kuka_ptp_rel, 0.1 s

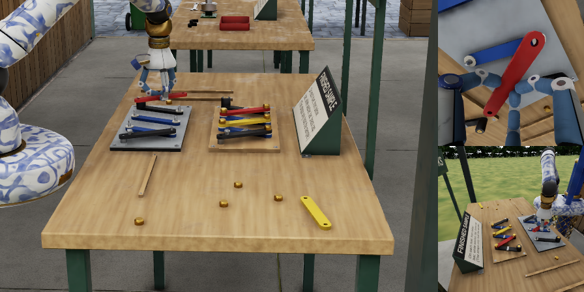R joints -50 45 28 80 -23 60 -45, 273 503 928, 0 0 -100, -60 80 0, 17, tips 0 -24 131, 9 10 129, -7 11 129. Torso joints 538. Base. Camera 1043 -1329 1491, -29 90 -34, 95 31 0

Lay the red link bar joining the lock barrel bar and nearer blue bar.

PTP_REL {A1 -0.56, A2 0.42, A3 -0.09, A4 -0.17, A5 -0.15, A6 -0.25, A7 0.52}
GRIP(2.7)
